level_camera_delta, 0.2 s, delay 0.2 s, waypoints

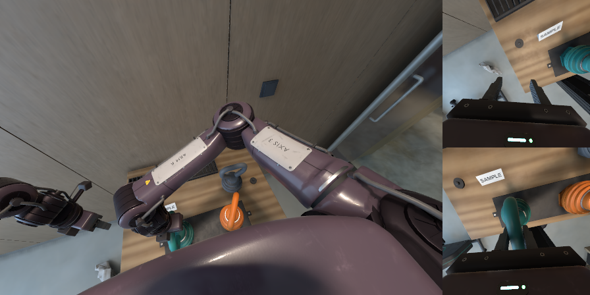R -178 613 86, 1 100 0, 99 -1 16, 27. L -440 590 100, 0 100 0, 98 0 -21, 60. Base. Camera 818, 0 80 60, 100 0 0

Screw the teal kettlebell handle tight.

R499500500500491500473 L499500500499500500500 B501499500
